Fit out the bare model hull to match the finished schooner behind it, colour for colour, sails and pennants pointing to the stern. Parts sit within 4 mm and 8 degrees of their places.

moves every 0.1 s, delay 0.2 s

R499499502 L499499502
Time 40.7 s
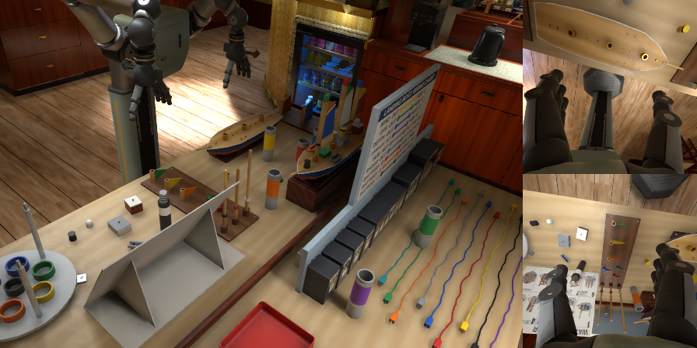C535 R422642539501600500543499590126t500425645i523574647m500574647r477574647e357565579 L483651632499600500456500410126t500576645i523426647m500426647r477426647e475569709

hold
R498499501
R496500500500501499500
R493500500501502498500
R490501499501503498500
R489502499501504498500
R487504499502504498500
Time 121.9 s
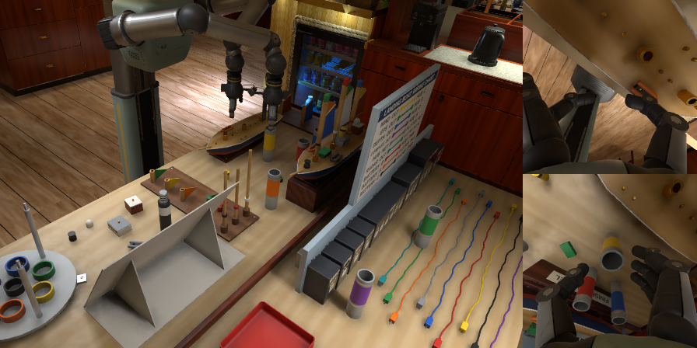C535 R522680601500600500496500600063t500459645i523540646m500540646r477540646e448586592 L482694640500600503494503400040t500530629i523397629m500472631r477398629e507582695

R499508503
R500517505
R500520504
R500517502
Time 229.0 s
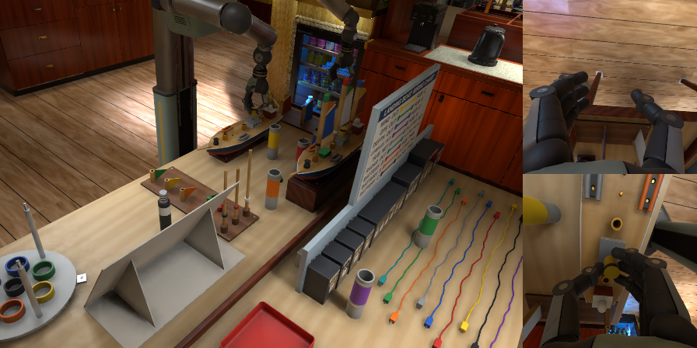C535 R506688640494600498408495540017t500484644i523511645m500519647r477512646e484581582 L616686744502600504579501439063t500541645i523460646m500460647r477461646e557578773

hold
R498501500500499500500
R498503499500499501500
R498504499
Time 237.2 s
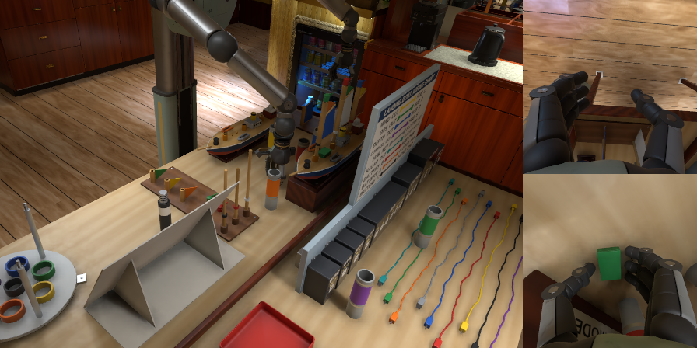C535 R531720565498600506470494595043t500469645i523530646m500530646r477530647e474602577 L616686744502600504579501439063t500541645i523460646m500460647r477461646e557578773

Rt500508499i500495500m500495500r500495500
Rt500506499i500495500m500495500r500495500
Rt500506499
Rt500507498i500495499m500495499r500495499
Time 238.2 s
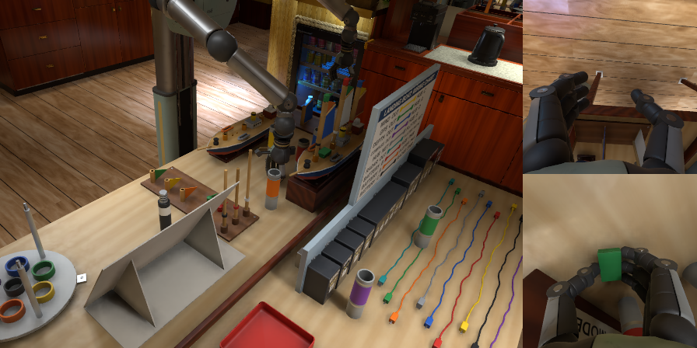C535 R531719565498600507469493595028t500478644i523524646m500523646r477523646e474601576 L616686744502600504579501439063t500541645i523460646m500460647r477461646e557578773

R491480509
R489479511
R488478512
R489480511
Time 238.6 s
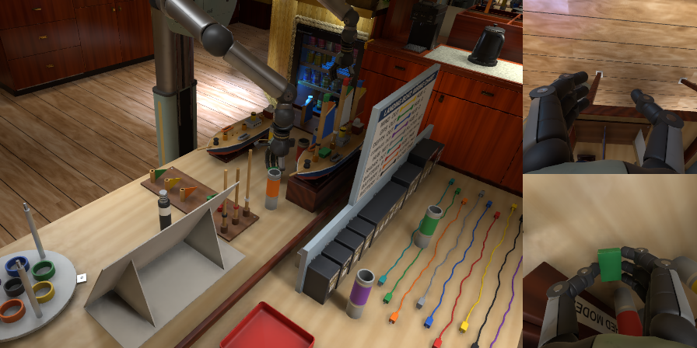C535 R529711567498600507469493595028t500478644i523524646m500523646r477523646e470595571 L616686744502600504579501439063t500541645i523460646m500460647r477461646e557578773

R491483509
R494490505
hold
hold
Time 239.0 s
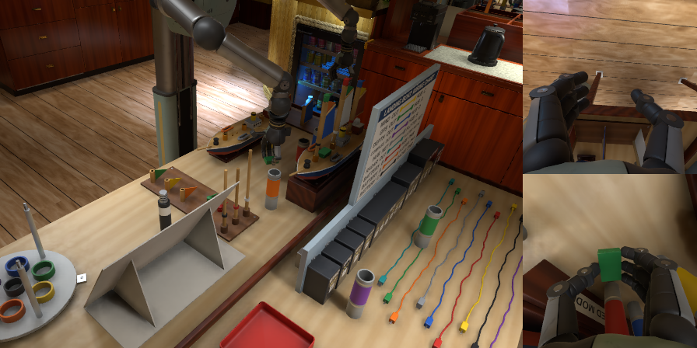C535 R526703571498600507469493595028t500478644i523524646m500523646r477523646e464589565 L616686744502600504579501439063t500541645i523460646m500460647r477461646e557578773

R499500500
B500499500
B499492500
B497480500
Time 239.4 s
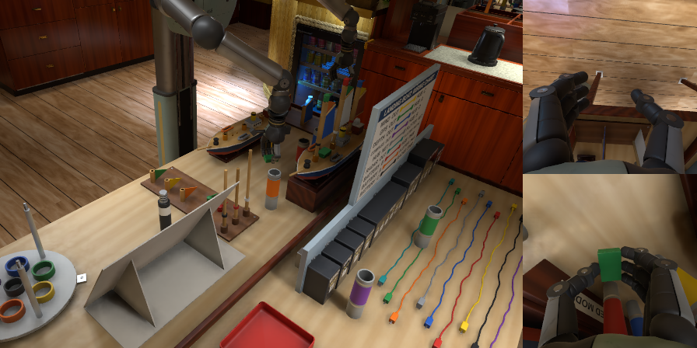C535 R525702572498600507469493595028t500478644i523524646m500523646r477523646e464588565 L616686744502600504579501439063t500541645i523460646m500460647r477461646e557578773

B495466500
B493454500
B492445500
B491442501
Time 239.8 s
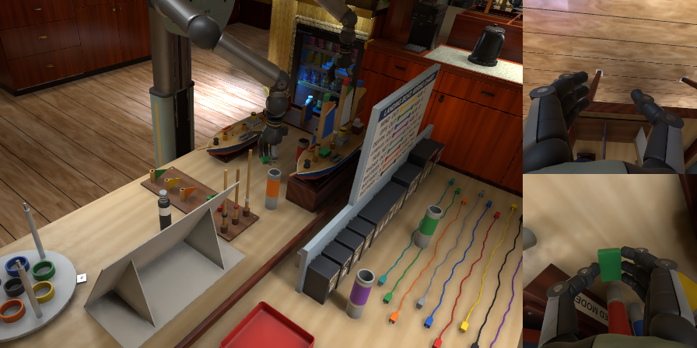C535 R521701566497600507469493595028t500478644i523524646m500523646r477523646e458588559 L611687739501600504579501439063t500541645i523460646m500460647r477461646e552578767

B491442501
B492445500
B493452500
B495464500
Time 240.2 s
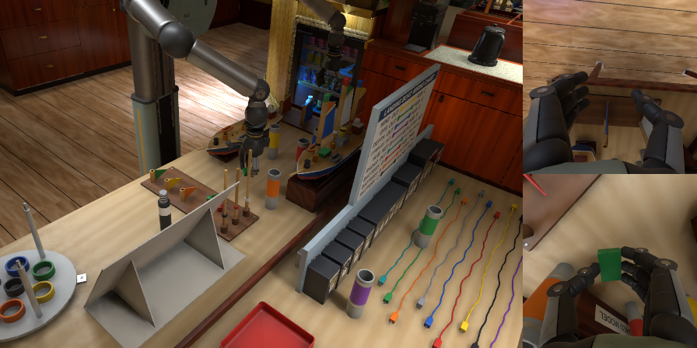C535 R504702545498600507469492595028t500478644i523524646m500523646r477523646e443588540 L594685718502600505579501439063t500541645i523460646m500460647r477461646e536578748

B497476500
hold
hold
hold
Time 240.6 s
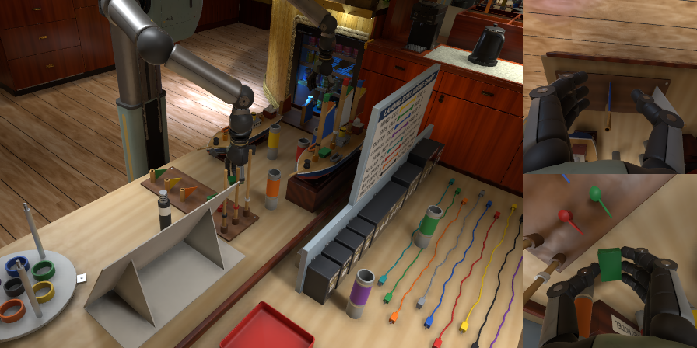C535 R494702533498600508469492595028t500478644i523524646m500523646r477523646e433588526 L584685705502600505579501439063t500541645i523460646m500460647r477461646e525578735

hold
hold
hold
hold
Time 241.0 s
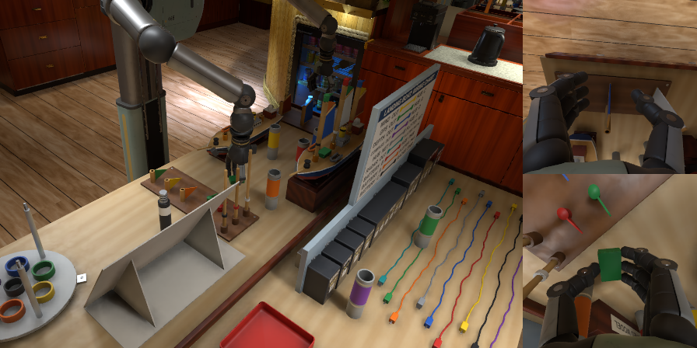C535 R494702534498600507469493595028t500478644i523524646m500523646r477523646e433588526 L585687706502600504579501439063t500541645i523460646m500460647r477461646e525578735

hold
hold
hold
R498490510500498500500
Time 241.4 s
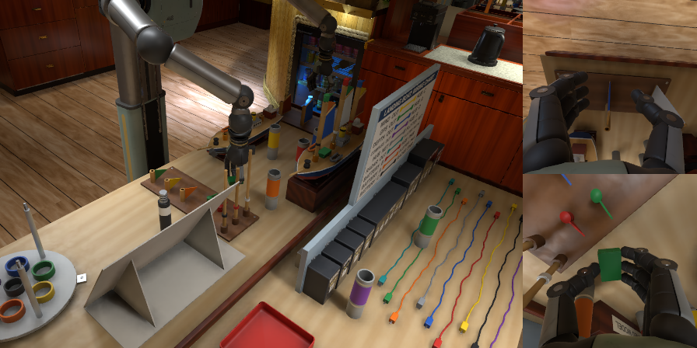C535 R493702532498600507469492595028t500478644i523524646m500523646r477523646e432588526 L584686705502600505579501439063t500541645i523460646m500460647r477461646e525578734

R497482520500496500500
R496484532500493500500
R495490543501491500500
R495494549501490500500
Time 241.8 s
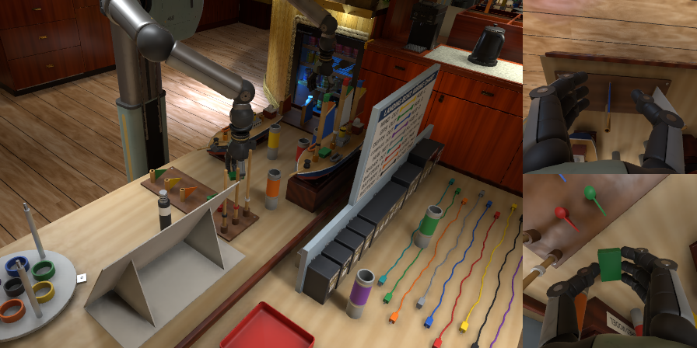C535 R494699536498600507467493594028t500478644i523524646m500523646r477523646e432586526 L584686705502600504579501439063t500541645i523460646m500460647r477461646e525578735

R496496550501489500500
R496497550501489500500
R496497550501490500500e519499514
R495496550501490501500
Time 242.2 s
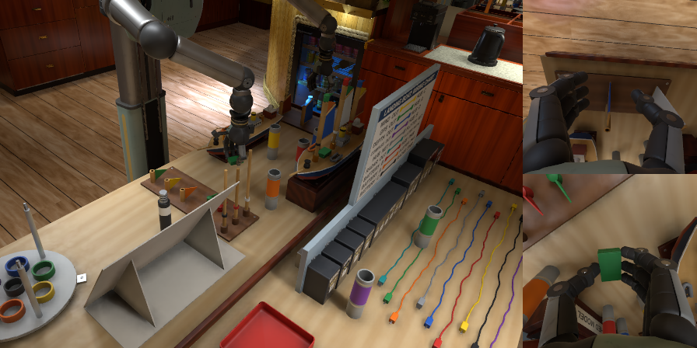C535 R492695557497600507453492588028t500478644i523524646m500523646r477523646e435585528 L584686705502600504579501439063t500541645i523460646m500460647r477461646e525578735

R495496549501489501500
R495496550501489500500
R496496550501490500500
R496496550501490500500
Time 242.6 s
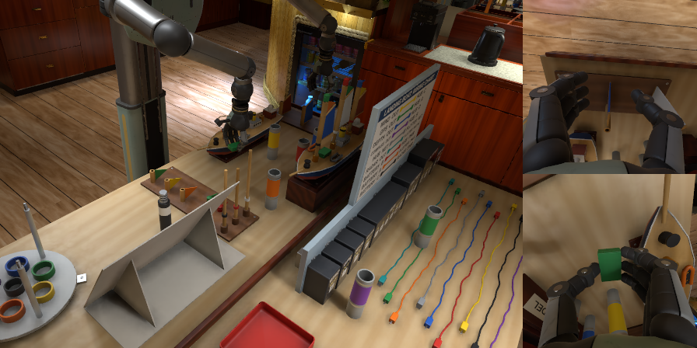C535 R490694577495600508441491580028t500478644i523524646m500523646r477523646e443585534 L584686705502600504579501439063t500541645i523460646m500460647r477461646e525578734

R496497549500490500500
R496498547500490500500
R496501544501490500500
R496507533501493500500
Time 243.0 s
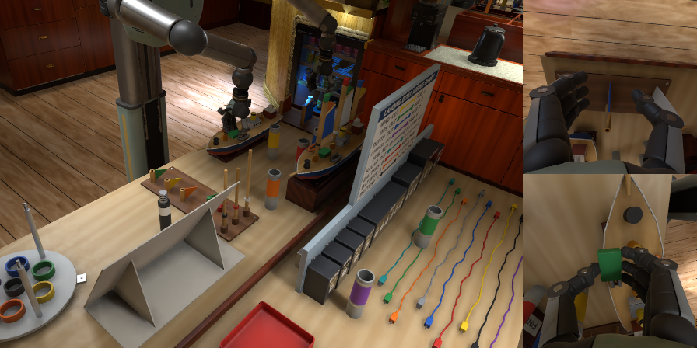C535 R489692601493600507428490568028t500478644i523524646m500523646r477523646e453587544 L584686705502600504579501439063t500541645i523460646m500460647r477461646e525578734

R497512521500496500500e511507519
R498509509500498500500
R498503503
hold
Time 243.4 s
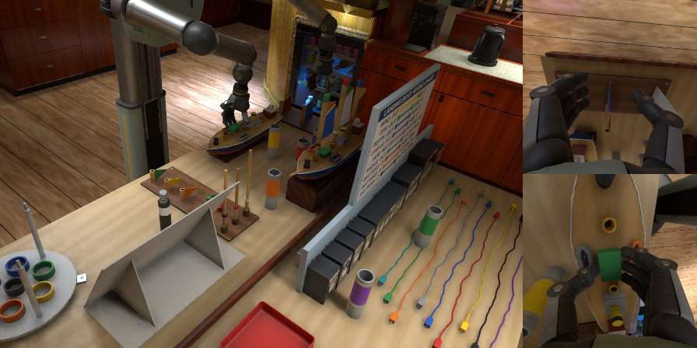C535 R487695616492599507421490561028t500478644i523524646m500523646r477523646e459590555 L584686705502600504579501439063t500541645i523460646m500460647r477461646e525578734

hold
hold
hold
R498501498501501499500
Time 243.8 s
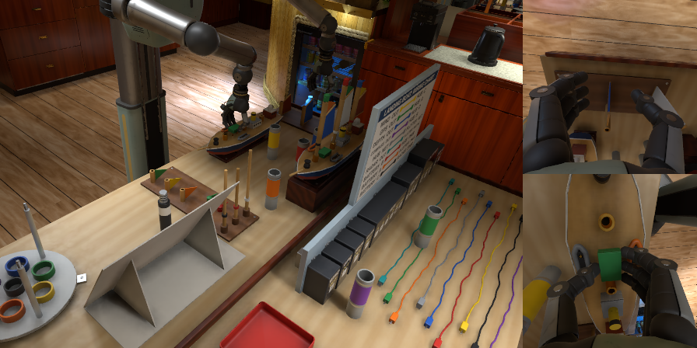C535 R487696617492599507420490560028t500478644i523524646m500523646r477523646e460591556 L584686705502600504579501439063t500541645i523460646m500460647r477461646e525578734

R498503497501501498500
R497504497
R498504499500501499500
R498503500
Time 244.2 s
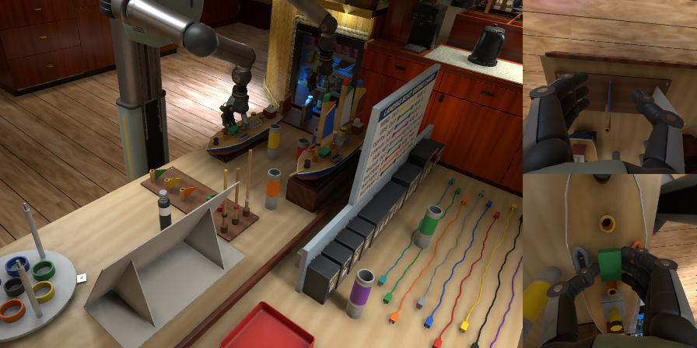C535 R487697616494599508421490560028t500478644i523524646m500523646r477523646e459591554 L584686705502600504579501439063t500541645i523460646m500460647r477461646e525578734

R499503500
R500502501
R500502502
R499502501
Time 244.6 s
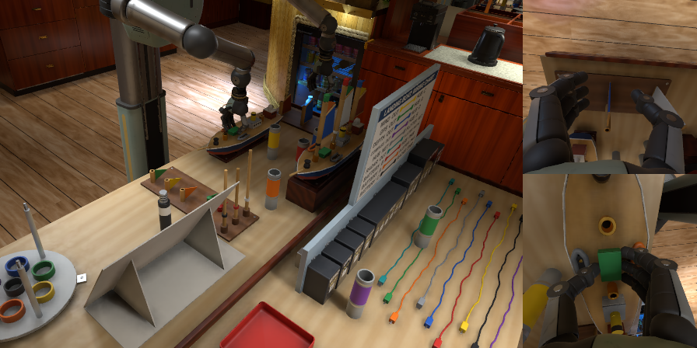C535 R487699616494600508421491561028t500478644i523524646m500523646r477523646e459593554 L584686705502600504579501439063t500541645i523460646m500460647r477461646e525578734

R498502499
R498501499
R498501499
hold
